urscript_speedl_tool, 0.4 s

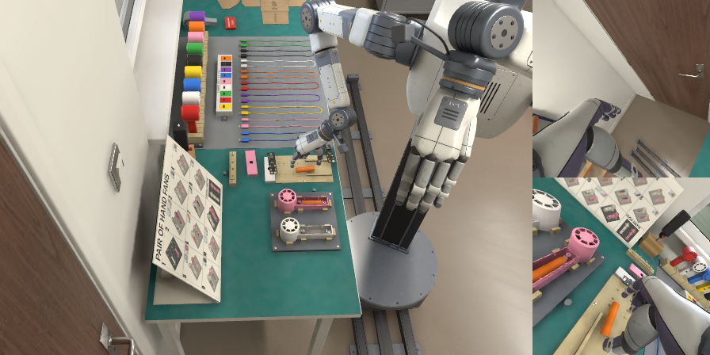R 167 1294 1031, 0 100 0, -99 0 -14, 52, tips 15 1 124, 15 93 125, 6 44 75, -10 40 66, -22 39 60. L 243 584 453, 0 100 0, 41 0 91, 96, tips 15 12 123, 21 -106 124, 4 -106 125, -13 -107 122, -28 -104 102. Base. Camera 1342, 2 80 60, 100 -2 0

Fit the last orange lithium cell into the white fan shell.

speedl(in_tool([0.000, -0.001, 0.041, -0.01, 0.00, -0.01]), a=5) # right
rq_move(116) # right
set_thumb([0.000, 0.000, 0.000]) # right
set_index([0.000, 0.000, 0.000]) # right
set_middle([0.000, 0.000, 0.000]) # right
set_ring([0.000, 0.000, 0.000]) # right
set_little([0.000, 0.000, 0.000]) # right
speedl(in_tool([0.000, 0.000, 0.000, 0.00, 0.00, 0.00]), a=5) # left
rq_move(0) # left
set_thumb([0.000, 0.000, 0.000]) # left
set_index([0.000, 0.000, 0.000]) # left
set_middle([0.000, 0.000, 0.000]) # left
set_ring([0.000, 0.000, 0.000]) # left
set_little([0.000, 0.000, 0.000]) # left
set_base([0.000, 0.000, 0.000])
